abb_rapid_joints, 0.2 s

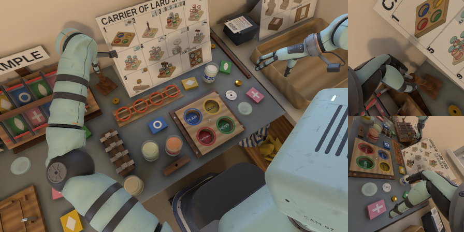R joints 62 130 -38 130 152 -52 -11, 408 -304 181, 0 0 -100, 71 71 0, 81, tips 13 -10 103, 18 89 104, 3 90 105. L joints 96 49 -53 62 88 -85 54, 748 209 138, 1 0 -100, -100 7 -1, 25, tips 13 -13 105, 13 -65 105, 5 -37 63. Torso joints 129. Base. Camera 255 210 656, 33 -25 -91, -51 -86 6
T_ROB_R: MoveAbsJ [61.7,130.1,-38.4,130.2,151.6,-52.0,-11.4], vmax, fine, tool0;
T_ROB_R: g_MoveTo 80.6;
T_ROB_R: Set_thumb [12.7,-10.5,103.3];
T_ROB_R: Set_index [17.8,89.1,104.2];
T_ROB_R: Set_middle [3.4,89.7,105.2];
T_ROB_L: MoveAbsJ [95.8,49.1,-52.9,62.2,87.9,-84.8,53.6], vmax, fine, tool0;
T_ROB_L: g_MoveTo 25.4;
T_ROB_L: Set_thumb [13.0,-12.9,104.8];
T_ROB_L: Set_index [13.0,-65.4,105.1];
T_ROB_L: Set_middle [5.1,-36.5,62.8];
Set_torso [129.2];
Set_base [0.0,0.0,0.0];

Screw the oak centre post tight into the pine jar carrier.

T_ROB_R: Set_thumb [12.6,-10.3,103.3];
T_ROB_R: Set_index [17.8,89.0,104.3];
T_ROB_R: Set_middle [3.4,89.6,105.3];
T_ROB_L: MoveAbsJ [94.2,49.0,-53.1,63.0,86.6,-83.2,53.7], vmax, fine, tool0;
T_ROB_L: g_MoveTo 25.2;
T_ROB_L: Set_thumb [12.9,-13.4,104.8];
T_ROB_L: Set_index [13.1,-66.1,105.5];
T_ROB_L: Set_middle [5.1,-37.2,62.4];
Set_base [0.3,0.1,0.0];
